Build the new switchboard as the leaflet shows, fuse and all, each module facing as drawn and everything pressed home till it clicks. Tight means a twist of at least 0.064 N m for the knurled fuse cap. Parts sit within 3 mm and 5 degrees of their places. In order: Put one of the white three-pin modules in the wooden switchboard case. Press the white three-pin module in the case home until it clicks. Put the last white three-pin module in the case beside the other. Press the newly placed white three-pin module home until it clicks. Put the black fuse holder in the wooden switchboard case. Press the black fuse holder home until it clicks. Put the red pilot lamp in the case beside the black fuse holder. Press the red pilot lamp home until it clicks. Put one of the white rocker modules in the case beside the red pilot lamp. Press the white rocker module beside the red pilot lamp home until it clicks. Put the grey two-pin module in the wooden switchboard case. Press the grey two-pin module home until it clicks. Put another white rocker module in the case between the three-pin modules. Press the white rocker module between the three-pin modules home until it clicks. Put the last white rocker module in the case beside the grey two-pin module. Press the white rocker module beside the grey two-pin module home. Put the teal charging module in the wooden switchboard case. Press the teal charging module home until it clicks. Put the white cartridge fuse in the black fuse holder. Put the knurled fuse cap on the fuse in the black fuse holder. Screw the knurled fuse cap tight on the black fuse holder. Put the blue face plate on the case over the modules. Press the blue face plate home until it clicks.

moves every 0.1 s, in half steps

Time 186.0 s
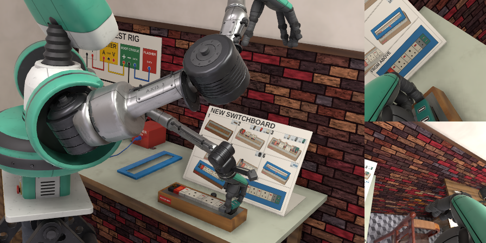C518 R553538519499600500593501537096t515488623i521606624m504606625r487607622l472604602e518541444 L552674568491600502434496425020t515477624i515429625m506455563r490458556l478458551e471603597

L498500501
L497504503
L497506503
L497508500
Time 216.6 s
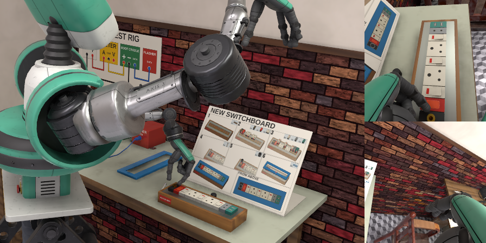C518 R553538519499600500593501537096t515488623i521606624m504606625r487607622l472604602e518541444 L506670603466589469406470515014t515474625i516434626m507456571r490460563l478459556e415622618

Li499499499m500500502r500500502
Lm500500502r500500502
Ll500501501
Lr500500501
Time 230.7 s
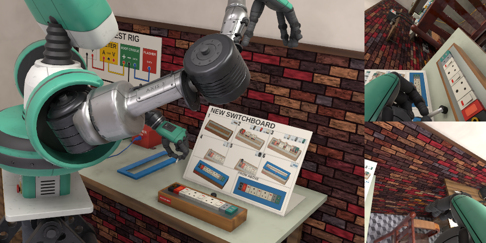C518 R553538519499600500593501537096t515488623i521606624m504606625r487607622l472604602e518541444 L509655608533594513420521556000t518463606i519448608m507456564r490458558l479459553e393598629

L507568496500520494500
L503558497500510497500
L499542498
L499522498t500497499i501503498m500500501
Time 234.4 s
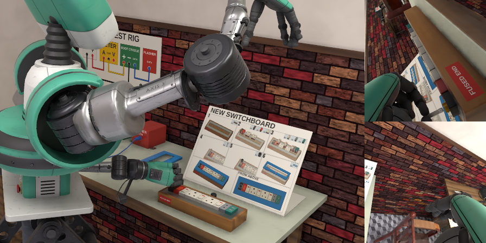C518 R553538519499600500593501537096t515488623i521606624m504606625r487607622l472604602e518541444 L506668603550527582415499553000t518463607i519448609m507456567r490459560l478459555e380640565

L500500500
hold
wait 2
L500500500
L500502500
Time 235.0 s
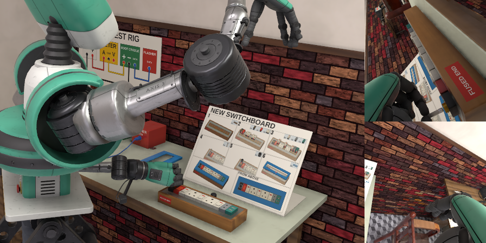C518 R553538519499600500593501537096t515488623i521606624m504606625r487607622l472604602e518541444 L506668604550527582415499553000t518463607i519448609m507456567r490459560l478459555e380640565

hold
L499502498
hold
L500502500
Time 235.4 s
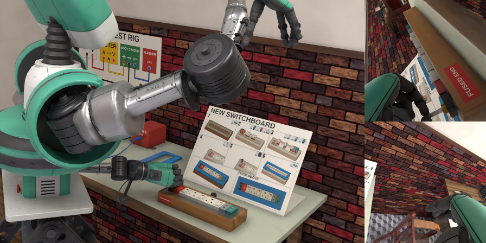C518 R553538519499600500593501537096t515488623i521606624m504606625r487607622l472604602e518541444 L506669603550527582415499553000t518463607i519448609m507456567r490459560l478459555e380640564

hold
L500502500
hold
L500502500
L500502500
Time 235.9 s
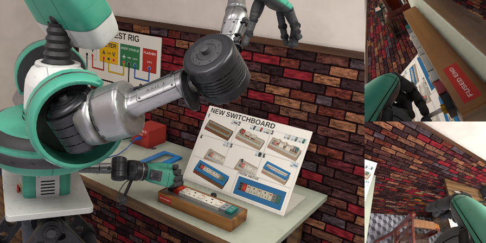C518 R553538519499600500593501537096t515488623i521606624m504606625r487607622l472604602e518541444 L506669603550527582415499553000t518463607i519448609m507456567r490459560l478459555e380640564

hold
L500500500t501497498
Li500504497r500499499l500500499
hold
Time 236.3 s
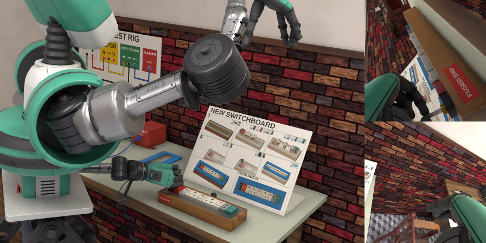C518 R553538519499600500593501537096t515488623i521606624m504606625r487607622l472604602e518541444 L506669603550527582415499553000t517464606i519448608m507456567r490459560l478459555e380640564

Lt502496499m500500499
hold
hold
L500498500t501497499i501503498
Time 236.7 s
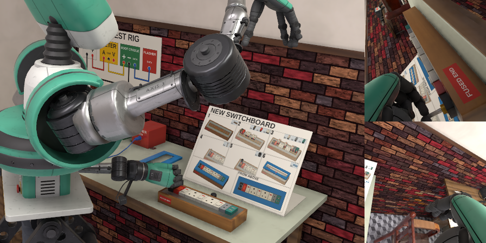C518 R553538519499600500593501537096t515488623i521606624m504606625r487607622l472604602e518541444 L506669603550527582415499553000t518464607i519448608m507456566r490458559l478459554e380640564

Lm500500501
L501496502
Lr500501501l501500501
hold
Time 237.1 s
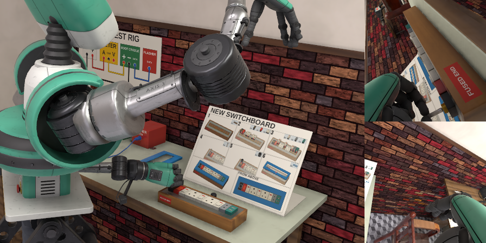C518 R553538519499600500593501537096t515488623i521606624m504606625r487607622l472604602e518541444 L507669604550527582415499553000t518464607i520448608m507456567r490459560l479459554e380640565

hold
L500500500
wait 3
L500500500
hold
L500502500
hold
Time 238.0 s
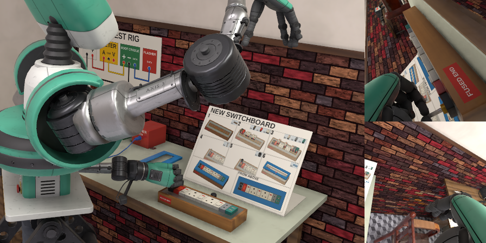C518 R553538519499600500593501537096t515488623i521606624m504606625r487607622l472604602e518541444 L507669604550527582415499553000t518464607i520448608m507456567r490459560l479459555e380640564

L500502500
hold
L500502500
hold
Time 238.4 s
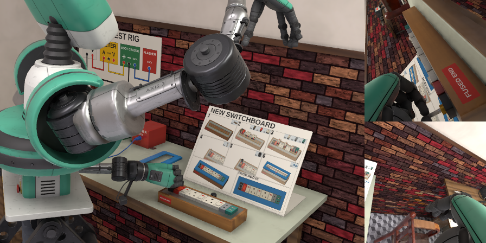C518 R553538519499600500593501537096t515488623i521606624m504606625r487607622l472604602e518541444 L507670604550527582415499553000t518464607i520448608m507456567r490459560l479459555e380640564

hold
L500502500
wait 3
L500500500
L500502500
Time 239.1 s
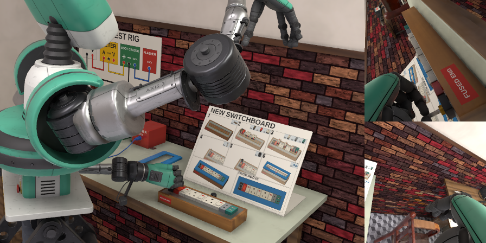C518 R553538519499600500593501537096t515488623i521606624m504606625r487607622l472604602e518541444 L507670604550527582415499553000t518464607i520448608m507456567r490459560l479459555e380640564

L500506500
L498506501
L500506500
L500506500
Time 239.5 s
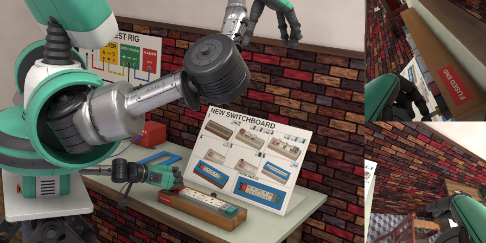C518 R553538519499600500593501537096t515488623i521606624m504606625r487607622l472604602e518541444 L507671604550527582415499553000t518464607i520448608m507456567r490459560l479459555e381640563

L500506500
L500506500
L500506500
hold
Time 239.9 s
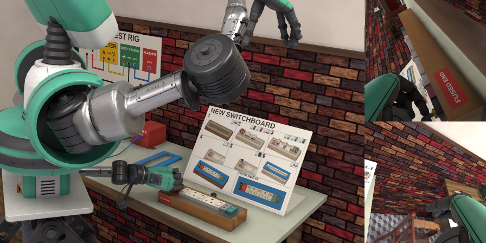C518 R553538519499600500593501537096t515488623i521606624m504606625r487607622l472604602e518541444 L507673603550527582415499553000t518464607i520448608m507456567r490459560l479459555e381641562

L500502500
hold
hold
hold
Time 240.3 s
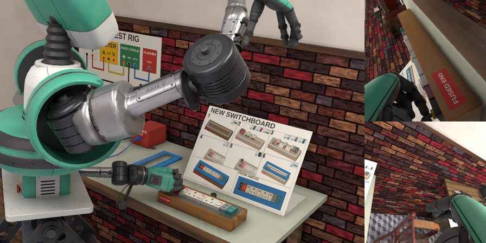C518 R553538519499600500593501537096t515488623i521606624m504606625r487607622l472604602e518541444 L507673603550527582415499553000t518464607i520448608m507456567r490459560l479459555e381641561

Lt500498499i500501499
Lt499500500i500501500
Lt500501500i500499500
Lt500502500i500498500
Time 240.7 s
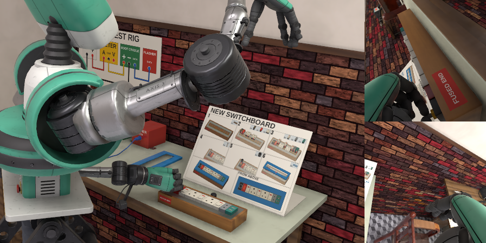C518 R553538519499600500593501537096t515488623i521606624m504606625r487607622l472604602e518541444 L507673603550527582415499553000t518464607i519448608m507456567r490459560l479459555e381641561

Lt501503500i500497500
Lt501503500i500497500
Lt500508501i499490500m500501503r500500502l500500502
Lt499510501i498487500m500501505
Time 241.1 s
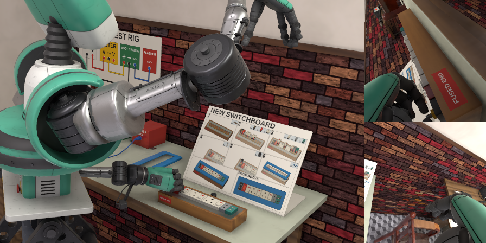C518 R553538519499600500593501537096t515488623i521606624m504606625r487607622l472604602e518541444 L507673603550527582415499553004t518469607i519442608m507456568r490459561l479459555e381641561

Lt499506500i498490499m500500505r500500502
Lt499501499r500500502l500500502
Lm499500502
Lr500500502
Ll500501501
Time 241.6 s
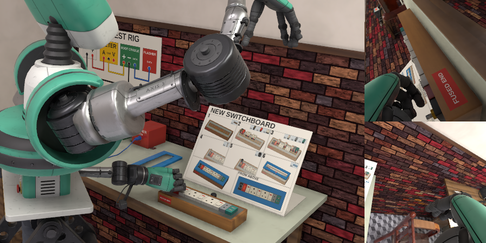C518 R553538519499600500593501537096t515488623i521606624m504606625r487607622l472604602e518541444 L507673603550527582415499553014t517474606i517432607m506457574r490459564l479460558e381641561

Lr500500502
Lr500501501
Ll500501501
L498496501
L500492500
L500486500
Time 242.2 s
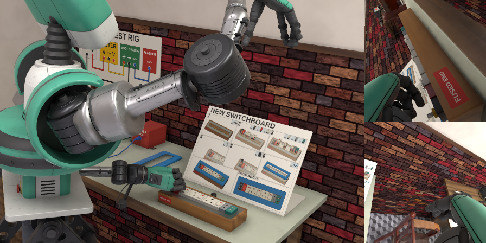C518 R553538519499600500593501537096t515488623i521606624m504606625r487607622l472604602e518541444 L507672604551527582415499553014t517473606i517432607m506457574r490460566l478461560e381640562

L500482500
L500478500
L499478498
L499484498
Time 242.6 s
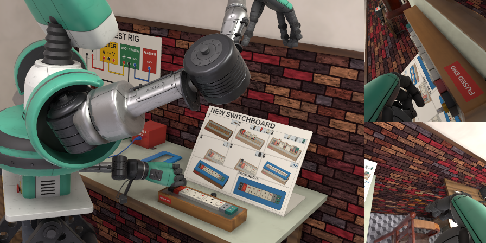C518 R553538519499600500593501537096t515488623i521606624m504606625r487607622l472604602e518541444 L507668604550527582415499553014t517473606i517432607m506457574r490460566l478461560e380640565

hold
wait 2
Lt500501501i500499502m500500501
Lt501506509i499491511m500499512
L500498500t500520517i501478517m499487534
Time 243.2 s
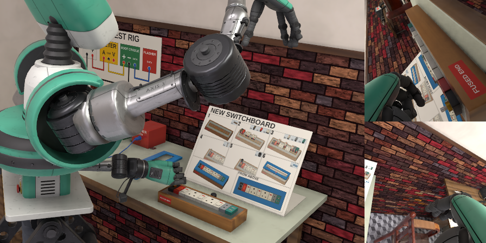C518 R553538519499600500593501537096t515488623i521606624m504606625r487607622l472604602e518541444 L507667604550527582415499553017t517475609i517429612m506457577r490460566l478461560e380640566

Lt499530515i503468513m499458546
Lt500531507i506474505m501446537
Lt499518500i506487499m502453515
L500500500t498508498i504496499m501474502
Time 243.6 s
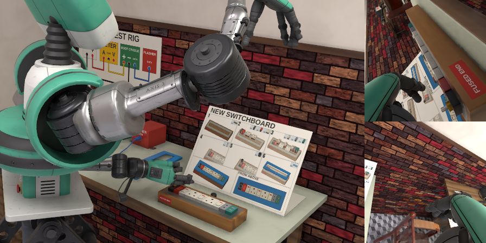C518 R553538519499600500593501537096t515488623i521606624m504606625r487607622l472604602e518541444 L507667604550527582415499553095t517510624i522396625m506404626r490460566l478461560e380640566

Lt498502499
hold
Lt501501500m500499500
L503494500497500503500t500492502i500505501m500504500
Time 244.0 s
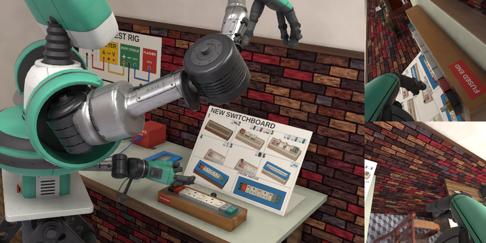C518 R553538519499600500593501537096t515488623i521606624m504606625r487607622l472604602e518541444 L507667604550527582415499553096t515512623i524395625m506394625r490460566l478461560e380640566

L511480501490496506500t500486502i500511501m500510500
L524472503481490511500t499485501i500511500m500512500
L538480504467486520500t499489500m500512500
L546490505457482523500t500491499i500507499m500512500
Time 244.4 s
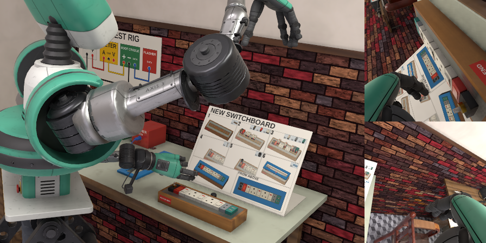C518 R553538519500600500593500537096t515488623i521606624m504606625r487607622l472604602e518541444 L511663604542543580412499547073t515496625i524408626m506407625r490460566l478461560e386641577

L549494505453482525500t500489500i500511500m500512500
L549494505451482523500t500488500i500512500m500512500
L548492507452482520500t500496500i500511500m500507500
L547492510450480519500t500498500i500505500m500505500
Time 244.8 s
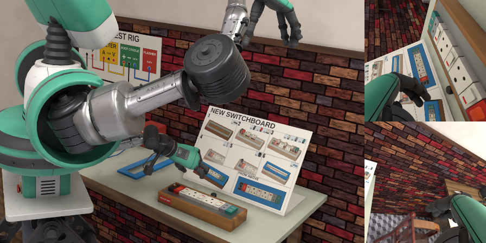C518 R553538519500600500593501537096t515488623i521606624m504606625r487607622l472604602e518541444 L521664605523574563406499535048t515484625i524421625m506421626r490460566l478461560e406645583

L547492510449480517500t500498500i500503500m500504500
L549494511449480514500t500501500m500501500
L549496511448482513500t500496499i500504499m500502499r500500499l501500499e586484508
L549500511448482510500t500499500i500501500m500501500r499500500l501500500e573478522
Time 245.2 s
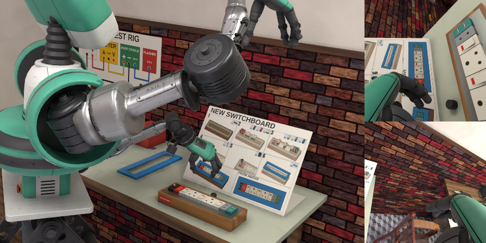C518 R553538519500600500593501537096t515488623i521606624m504606625r487607622l472604602e518541444 L531664606506594533402499521044t515484624i524425625m506424625r490460566l479461560e427643584

L546514511450482509500t500497500i500501500m500502500e560474528
L539534512456482506500t500499500i500499500m501500500r500500501e540478526
L526550509471488503500i500499500
L512560505486494499500m500499500
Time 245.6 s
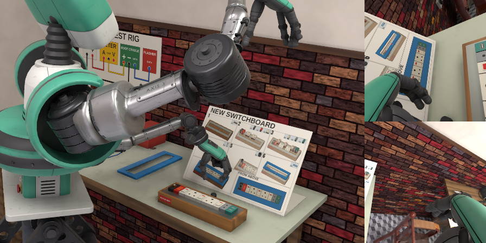C518 R553538519499600500593501537096t515488623i521606624m504606625r487607622l472604602e518541444 L539669607500600504401499510041t515481624i524425625m506425625r490460566l479461560e437638589

L503552500496498498500t500501500
L499536498
L498516501
L498506501
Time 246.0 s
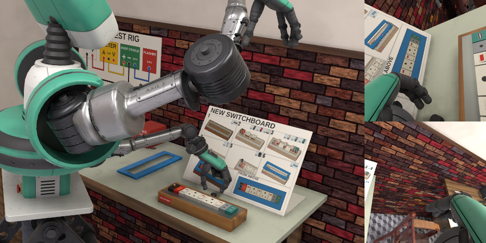C518 R553538519499600500593501537096t515488623i521606624m504606625r487607622l472604602e518541444 L540678607500600500400500509042t515482624i524425625m506425625r490460566l479461560e436639588

hold
hold
L501510502t500496500i500504500m500504500
L503522503t500495500m500505500
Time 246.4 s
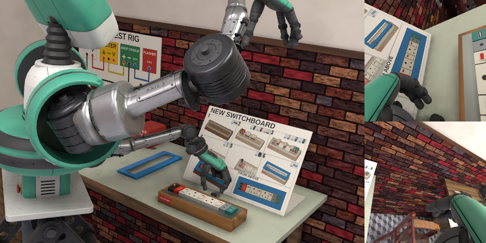C518 R553538519499600500593501537096t515488623i521606624m504606625r487607622l472604602e518541444 L540679607500600500400500509040t515481624i524425625m506425625r490460566l479461560e436639588

L503526503i500505500m500505500
L503524503t500496500i500504500m500505500
L501516502t500497500i500504500m500505500
L500510500t500496500i500505500m500505500
